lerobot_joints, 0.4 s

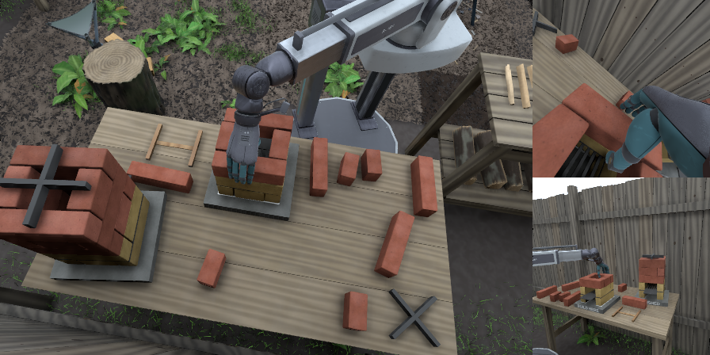R joints 64 91 137 26 -67 -50, 421 -576 227, -3 1 -100, 94 -33 -3, 78, tips 8 1 122, 21 94 122, 4 95 123, -12 96 120, -28 94 102. Torso joints 619. Base. Camera 825 -642 990, -42 12 -90, 19 98 4
{"j1.pos": 64.3, "j2.pos": 91.1, "j3.pos": 137.1, "j4.pos": 26.4, "j5.pos": -67.1, "j6.pos": -50.1, "grip.pos": 84, "thumb_x.pos": 7.8, "thumb_y.pos": 1.4, "thumb_z.pos": 121.5, "index_x.pos": 20.7, "index_y.pos": 94.2, "index_z.pos": 121.7, "middle_x.pos": 4.2, "middle_y.pos": 95.4, "middle_z.pos": 123.4, "ring_x.pos": -12.3, "ring_y.pos": 95.7, "ring_z.pos": 119.6, "little_x.pos": -28.3, "little_y.pos": 94.4, "little_z.pos": 102.2, "t1.pos": 618.6, "forward.pos": 0.0, "left.pos": 0.0, "turn_left.pos": 0.0}

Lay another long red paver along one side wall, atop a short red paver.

{"j1.pos": 62.4, "j2.pos": 95.9, "j3.pos": 124.1, "j4.pos": 23.1, "j5.pos": -68.9, "j6.pos": -42.2, "grip.pos": 75, "thumb_x.pos": 15.1, "thumb_y.pos": 5.5, "thumb_z.pos": 122.3, "index_x.pos": 20.7, "index_y.pos": 89.5, "index_z.pos": 122.7, "middle_x.pos": 4.3, "middle_y.pos": 92.6, "middle_z.pos": 122.4, "ring_x.pos": -12.3, "ring_y.pos": 90.5, "ring_z.pos": 119.6, "little_x.pos": -28.2, "little_y.pos": 90.6, "little_z.pos": 104.1, "t1.pos": 618.6, "forward.pos": 0.0, "left.pos": 0.1, "turn_left.pos": 0.0}
